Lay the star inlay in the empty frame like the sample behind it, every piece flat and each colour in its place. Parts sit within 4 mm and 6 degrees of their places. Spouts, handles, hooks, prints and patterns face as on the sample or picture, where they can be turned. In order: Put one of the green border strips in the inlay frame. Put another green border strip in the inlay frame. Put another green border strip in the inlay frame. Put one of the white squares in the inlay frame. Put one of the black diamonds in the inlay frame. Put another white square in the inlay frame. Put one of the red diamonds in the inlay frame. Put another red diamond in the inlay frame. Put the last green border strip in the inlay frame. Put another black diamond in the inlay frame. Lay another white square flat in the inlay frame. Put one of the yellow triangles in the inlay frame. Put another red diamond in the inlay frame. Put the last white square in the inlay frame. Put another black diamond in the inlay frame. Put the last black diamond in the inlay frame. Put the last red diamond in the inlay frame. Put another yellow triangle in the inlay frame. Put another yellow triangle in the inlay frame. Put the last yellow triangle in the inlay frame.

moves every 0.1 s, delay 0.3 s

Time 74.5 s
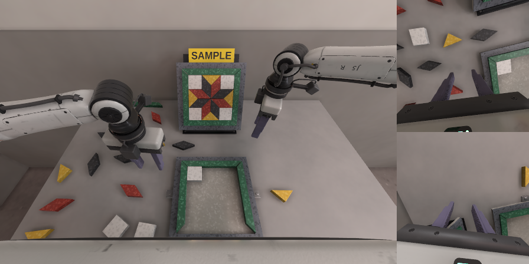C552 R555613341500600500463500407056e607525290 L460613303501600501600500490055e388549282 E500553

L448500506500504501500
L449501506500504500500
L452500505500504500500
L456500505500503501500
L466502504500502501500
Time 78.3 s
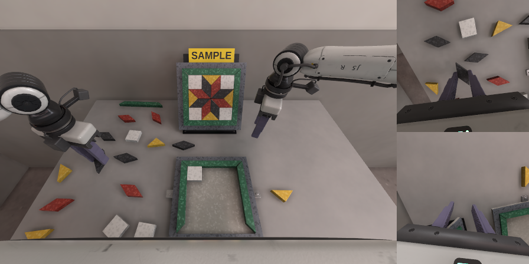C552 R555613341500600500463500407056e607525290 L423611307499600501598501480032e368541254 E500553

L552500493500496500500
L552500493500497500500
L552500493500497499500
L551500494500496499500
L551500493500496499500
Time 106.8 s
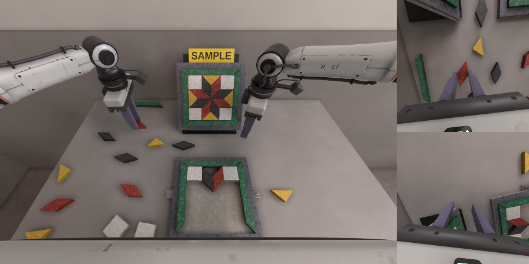C552 R545613341500600500463500407056e601526295 L443611344500600501507501400032e392542288 E500553

L538500466500502500500
L538500466
L538500465499501499500
L538500465
L538500465499501500500
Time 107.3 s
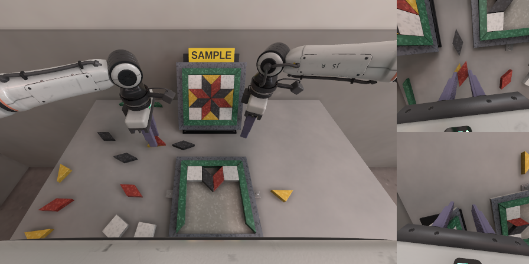C552 R545613341500600500463500407056e601525295 L464611325500600501505501400032e396543291 E500553

L538500465499502500500
L538500466
L537500467
L535500469500501500500
L529500474e531499508
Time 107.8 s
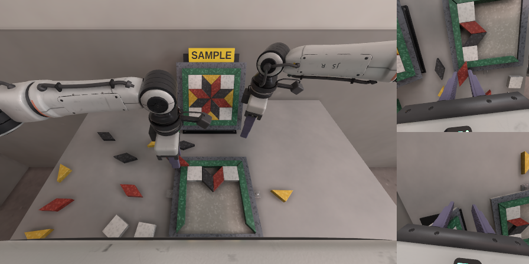C552 R545613341500600500463500407056e601525295 L485611305500600500502500400032e410545298 E500553

L521502480500501499500e522500504
L512503488
L505503495
hold
hold
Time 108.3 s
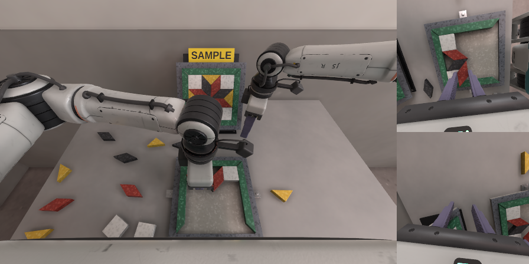C552 R545613341500600500463500407056e601526295 L502611290500600501501501400032e428547303 E500553

hold
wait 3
L497503500
L494505500
L495505499
L499505500
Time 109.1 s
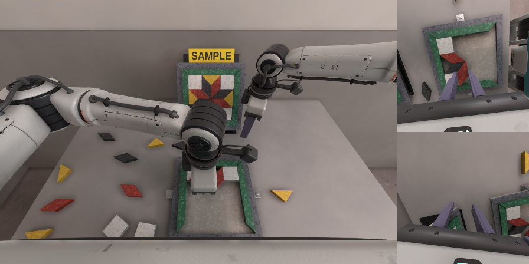C552 R545613341500600500463500407056e601526295 L503612289501600501501501400032e429548303 E500553

L501506500
L500506500
L500505501500501500500
L499505501
hold
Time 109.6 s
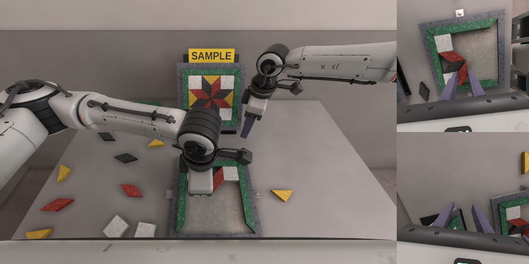C552 R545613341500600500463500407056e601526295 L502616289500600501501501400032e428550303 E500553

hold
hold
L500500500500500500510
L500500501500500500508
hold
L500500500
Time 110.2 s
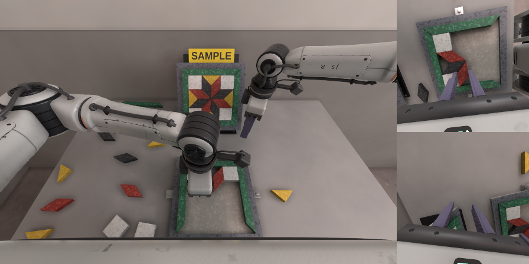C552 R545613341500600500463500407056e601526295 L502618289501600501500501400032e427551302 E500553

hold
hold
L500496500
L500490500
L497488504500500500494
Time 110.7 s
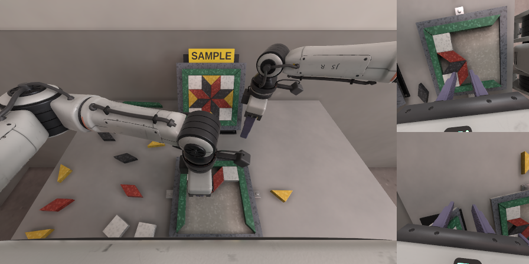C552 R545613341500600500463500407056e601526295 L502618289501600501500501400040e427551302 E500553

L491492513
L483496524501500500500
L477499534502500500500
L472500541502501500500
L469500544503501500500
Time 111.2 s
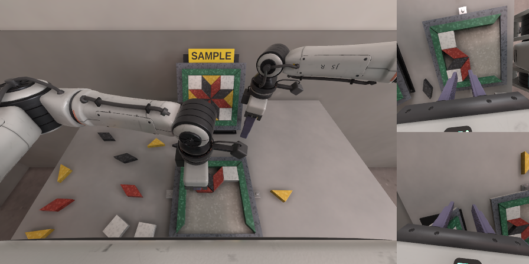C552 R545613341500600500463500407056e601526295 L499613293501600501500501400034e425548302 E500553

L468500545503500500500
L468500546503500500500
L468500546503501500500
L468500545503501500500
L469500545503501500500e487493494
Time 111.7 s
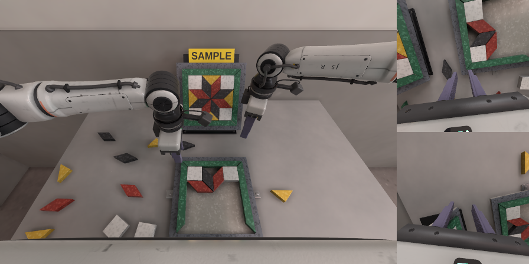C552 R545613341500600500463500407056e601526295 L482613316501600505499505400034e410546298 E500553

L468500546503501501500
L468499545503500501500
L468499545503500500500
L469500545504501500500
L469500545504501500500
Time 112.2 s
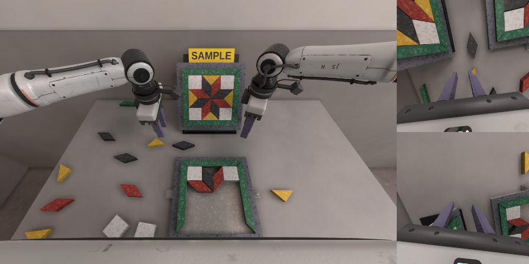C552 R545613341500600500463500407056e601526295 L464613341501600509497509400034e401543294 E500553

L469500546503501500500
L469500546503501500500
L470500544503500500500
L472500541503500501500
L477500534503501501500
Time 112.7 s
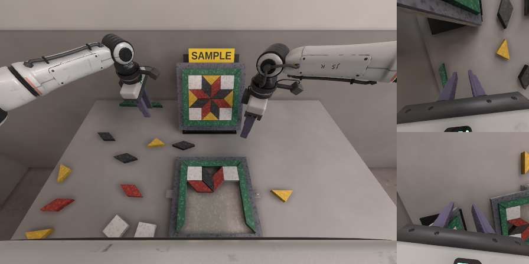C552 R545613341500600500463500407056e601526295 L446613367501599514496514401034e402543295 E500553

L484501526
L491501517502500500500
L497502508
hold
L500501500501500501500
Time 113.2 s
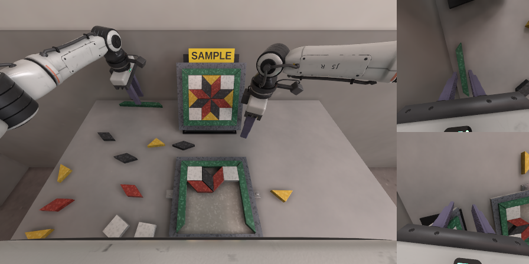C552 R545613341500600500463500407056e601526295 L433613385502599517495517402034e414543300 E500553

hold
hold
L500506500
L500513500
L500516500
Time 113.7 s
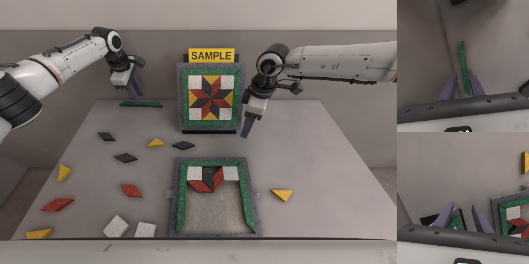C552 R545613341500600500463500407056e601526295 L433614386501598519495519402034e415543300 E500553

L500516500
L500512500
L501507500
L501503500
L500501500
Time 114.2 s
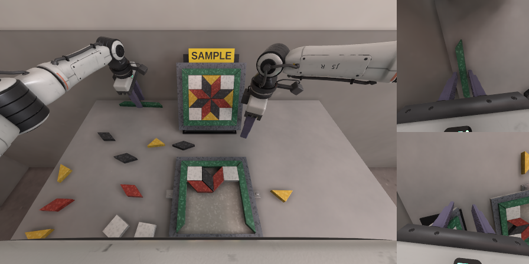C552 R545613341500600500463500407056e601526295 L433621386501598518495518402034e416546300 E500553

hold
hold
L500500500500500500466
hold
hold
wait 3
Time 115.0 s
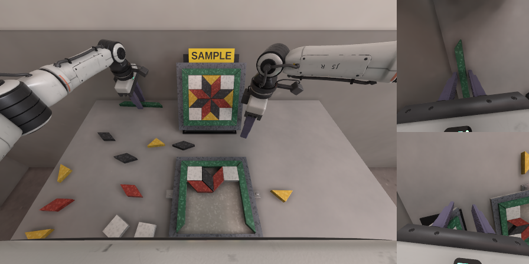C552 R545613341500600500463500407056e601526295 L433622386501598519495519402034e416547300 E500553

L500497500e499495501
L500490500
L502483496
L506481486
L510482473
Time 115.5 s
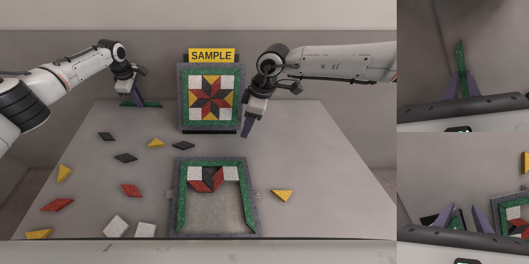C552 R545613341500600500463500407056e601526295 L433621386501598518495518402022e416546300 E500553

L514484462
L519488455
L522493452499499499500e473494484
L524497450
L525499450
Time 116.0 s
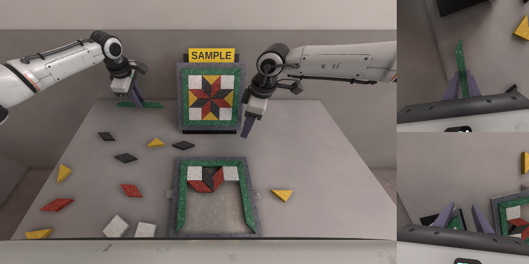C552 R545613341500600500463500407056e601526295 L438612373501598519495519402022e403543295 E500553

L526499451499499500500
L527500452
L529501453
L530500454
L531500454499499500500e507499506
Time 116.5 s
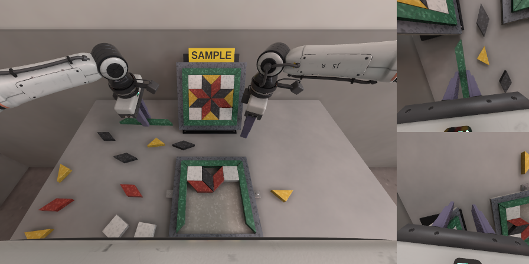C552 R545613341500600500463500407056e601525295 L452610346501598520497520402022e392541288 E500553

L532500455
L534500456
L535500457499500499500
L535500459
L536500459499499500500
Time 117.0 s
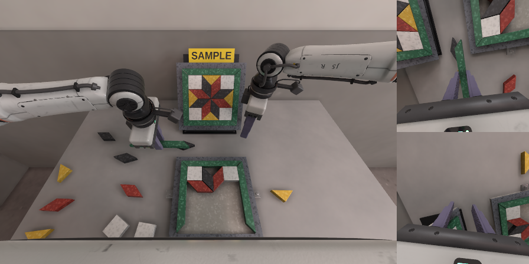C552 R545613341500600500463500407056e601526295 L469611320500598519498519402022e395542290 E500553

R498500495 L537500459
R495500487 L538499461
R490500476 L539499462500499499500
R483500467 L540500462
R476500464 L539501465e556501506
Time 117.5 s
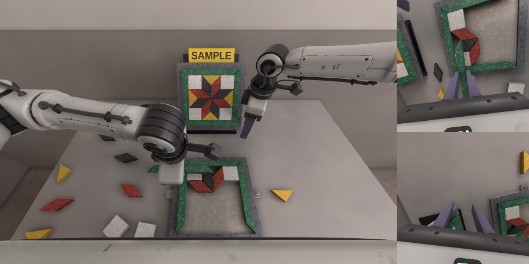C552 R544613339500600500462500407056e601526294 L489611298500598519499519402022e413546299 E500553

R468499465e486493507 L537502468e553488504
R460499475 L532503473e545490500
R454500488 L523503481
R452501502 L514504489499499499500
R453501513 L506503496
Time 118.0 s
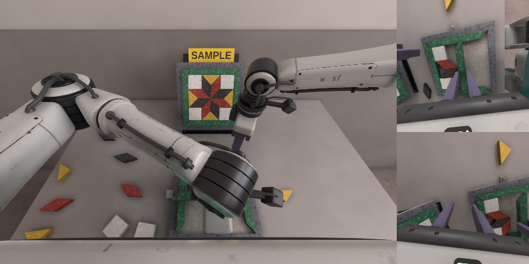C552 R531613322500600501463501407056e599523295 L510612279500598519500519402022e443547304 E500553

R454500521 L501501499500500500500
R455500524 L500500500
R457500523
R460500521
R466501517
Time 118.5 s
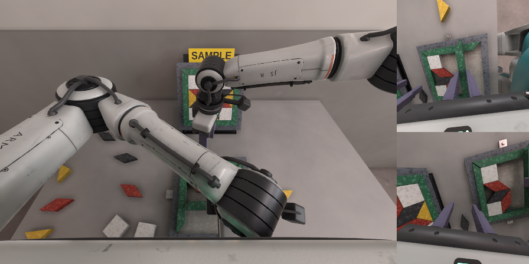C552 R505613326501600500462500407056e576525304 L516613274500598519501519402022e453547303 E500553

R474503510
R484503506
R494502503
R499502501
hold
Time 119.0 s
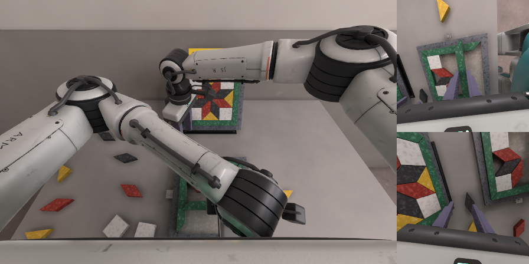C552 R487614335501600499462500407056e555530306 L516613274500598519501519402022e453547303 E500553

hold
hold
B495500500
B484500500
B472500500
B467500500
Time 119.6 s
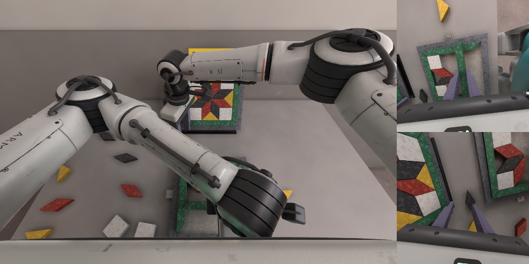C552 R486615335500600500463500407056e553531306 L516613274500598519501519402022e453547303 E500553

B473500500
hold
hold
hold
hold
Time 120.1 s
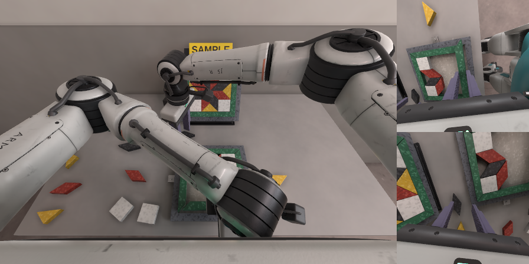C552 R486615335500600500463500407056e553531306 L516613275500598519501519402022e453547304 E500553

hold
hold
R500500502
R500500507
R500500513
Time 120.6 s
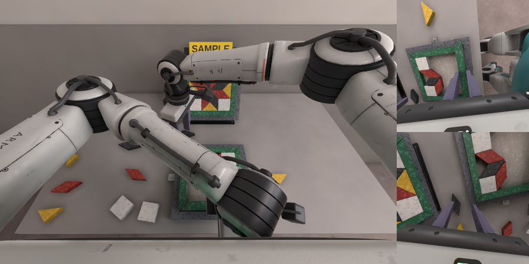C552 R486615335500600500463500407056e553531306 L516613275500598519501519402022e453547303 E500553

R500500515
R501500512
R500500507
hold
hold
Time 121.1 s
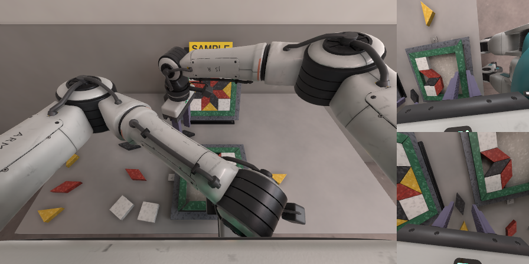C552 R486615340500600500463500407056e551532305 L516613274500598519501519402022e453547303 E500553

hold
hold
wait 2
R500505500 L497501500
R500510501 L493503500500500499500
R500512501 L493504500
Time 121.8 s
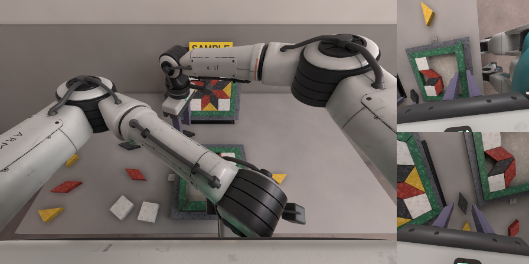C552 R486615342500600500463500407056e550532305 L516613274500598519501519402022e453547303 E500553

R500512500 L494503501
R500509500 L497503501500500499500
R500506500 L499504500
L500504501500500499500
L501504502500500499500
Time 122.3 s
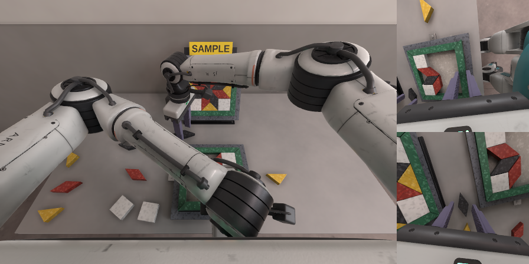C552 R486620342500600500463500407056e549535305 L513615275501598519501519402022e449548303 E500553

L501504501
L500504500
L500503500
L499502500500500501500
L498503501500500502500
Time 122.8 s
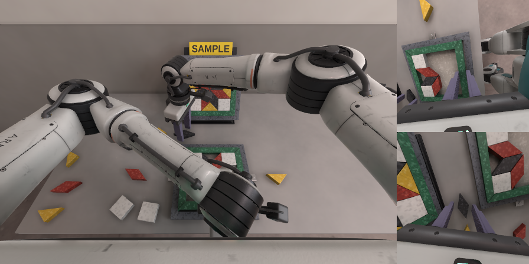C552 R486621342500600500463500407056e549536305 L513617275503598519501519402022e448549303 E500553

L499504501500499503500
L500503500
L501500498
hold
hold
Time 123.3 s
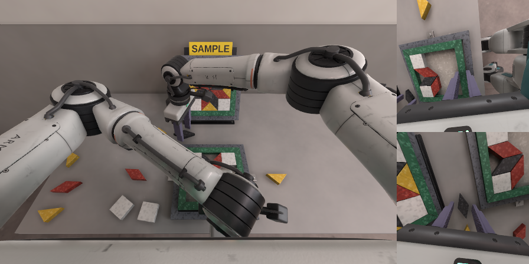C552 R486621342500600500463500407056e549536305 L512619275500598518501518402021e449550303 E500553

hold
R500500500500500500460 L500500500500500500510
R500500500500500500460 L500500500500500500507
R500500500500500500460
hold
R500500500500500500460
R500500500500500500490
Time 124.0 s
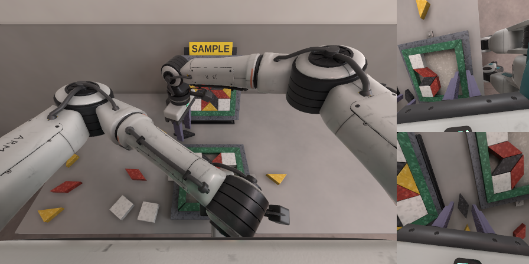C552 R486621342500600500463500407056e549536305 L512619275500598519501519402021e450550303 E500553

R500497500500500500490 L500497500
R500490500500500500490 L500490500
R505484497500499500500 L495486501500502500540
R513482491500496500500 L487488503499504501540
R524483485500493500500 L476492506498505501540
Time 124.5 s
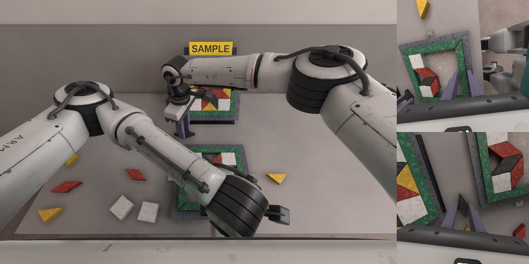C552 R486621342500600500463500407032e549536305 L512618275500598519501519402028e450550303 E500553

R535486478499489500500 L466497509497508501540
R542491474499487500500 L459500510497510502529
R546496472499486500500 L456500510496510502500
R546500471499487499500 L454500511496511502500
R543501473499487499500 L454500512497511502500
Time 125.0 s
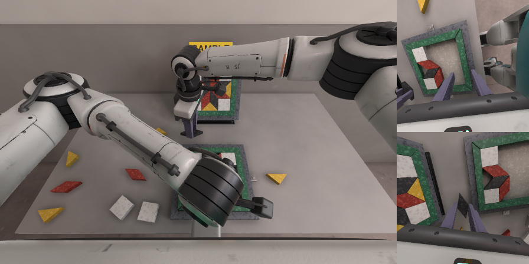C552 R496612336500600501473501404032e564528306 L502613277501599516492516402062e437546304 E500553

R536501477499489499500 L454501511497511502500
R527503483499492499500 L454501511496511502500
R517504490499495499500e513498494 L453500512496511501500
R507503496 L453500512497511501500
L455500511497511501500
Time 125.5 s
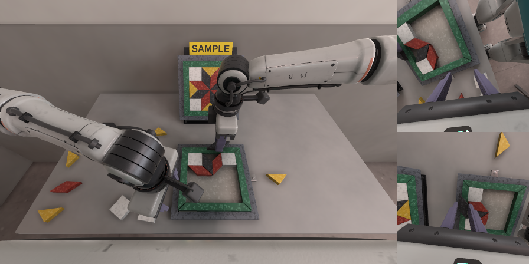C552 R519611321499600501496501400032e590525300 L477613283501600509471509405070e404542296 E500553

R500501500 L458500510497511501500
L465501509497509501500
L474503507498506501500
L485504504499504501500
L494503501
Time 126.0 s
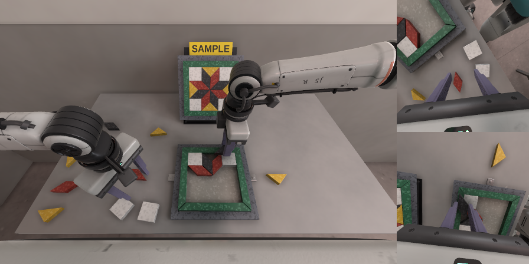C552 R524612319500600500501500400032e593525298 L452613289501600502452503412070e378538274 E500553

hold
L500501500
hold
hold
hold
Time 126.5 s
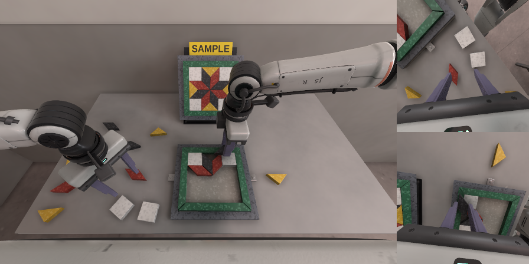C552 R524613319500600500501500400032e593525299 L445614291501600500446500416070e374538267 E500553

B496500500
B484500500
B469500500
B462500500
B465500500
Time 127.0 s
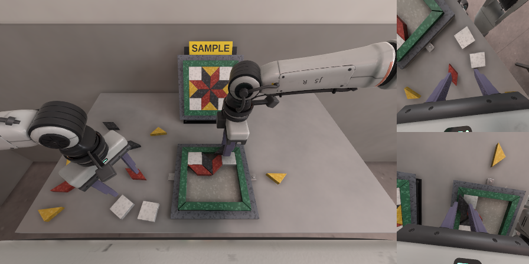C552 R524613319500600500501500400032e593524299 L445615291500600500446500416070e374538267 E500553

B479500500
hold
hold
hold
hold
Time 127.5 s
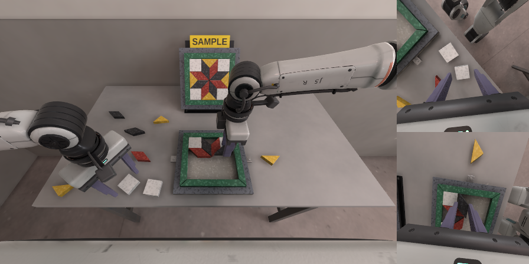C552 R524612319500600501501501400032e593525299 L445614291500600501446501416070e374538268 E500553

hold
hold
R497502500 L500505500
R494503499 L499510500
R495504500 L499513500
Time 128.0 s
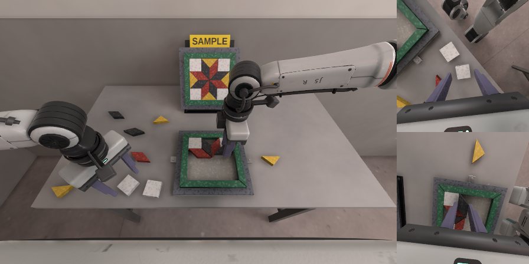C552 R524613319500600500501500400032e593525299 L445615291500600500446500416070e374538267 E500553

R498505500 L500512501
R500506500 L500509500
R500506500 L500506500500499500500
R500505501
R501505501
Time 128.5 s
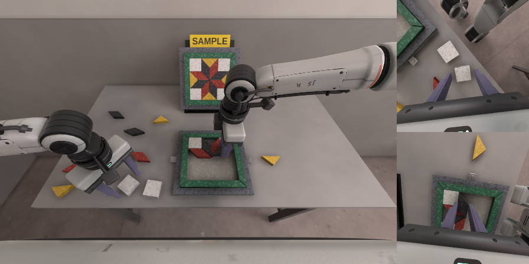C552 R522615319500600500501500400032e591526299 L445620291500600500446500416070e374540267 E500553

hold
hold
hold
R500500500500500500510 L500500500500500500460
R500500500500500500508 L500500500500500500460
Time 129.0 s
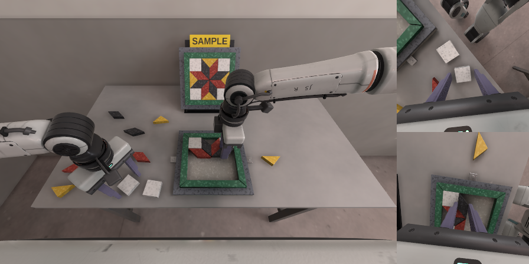C552 R522617319500600500501500400032e591527300 L445621291500600500447500415070e374541267 E500553

L500500500500500500460
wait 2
L500500500500500500460
L500500500500500500490
L500500500500500500490
R500496500 L500496500500500500490
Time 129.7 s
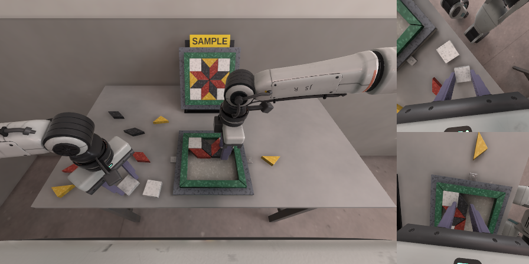C552 R522617319500600500501500400040e591527300 L445621291500600500447500415047e374541267 E500553

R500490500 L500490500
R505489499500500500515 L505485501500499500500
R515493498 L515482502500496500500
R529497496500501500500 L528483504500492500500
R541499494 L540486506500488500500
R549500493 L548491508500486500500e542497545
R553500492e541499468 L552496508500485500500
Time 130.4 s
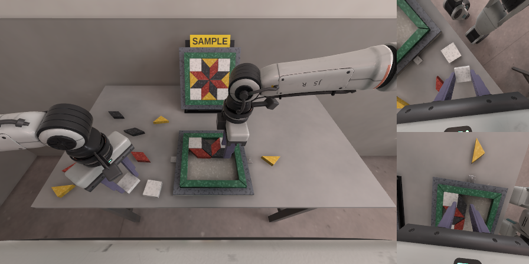C552 R525613319500600500501500400040e595525298 L448615292501600500450501414047e376539270 E500553

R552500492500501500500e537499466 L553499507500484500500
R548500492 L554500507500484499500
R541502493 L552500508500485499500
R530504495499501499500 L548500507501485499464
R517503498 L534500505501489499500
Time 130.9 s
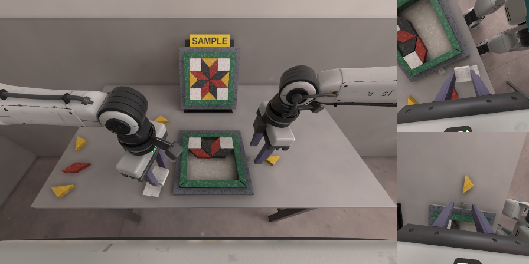C552 R551613315500600501499501400055e616525282 L473611296499600500474500403047e399539293 E500553

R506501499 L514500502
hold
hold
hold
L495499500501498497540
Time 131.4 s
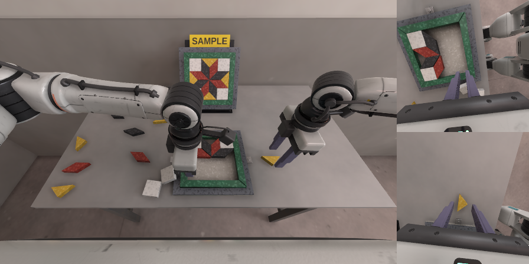C552 R565614313500600500498500400055e625527272 L494611299500600500496500400007e419541302 E500553

R500500500 L488498500501496493540
L481498500501494488540
L477499499501492485540
L475500500501491484540
L474501500501492484540
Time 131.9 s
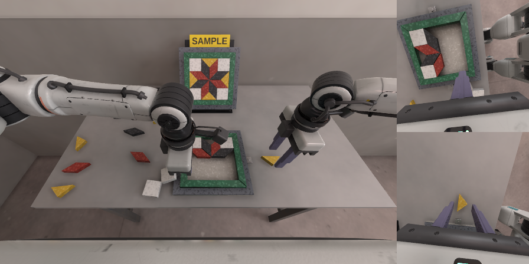C552 R565614313500600500498500400055e625527272 L491611299505600502499502400000e413541300 E500553

L475503500501492484523
L477505500500492485500
L482506499499494488500
L488504500499496492500
L494502500
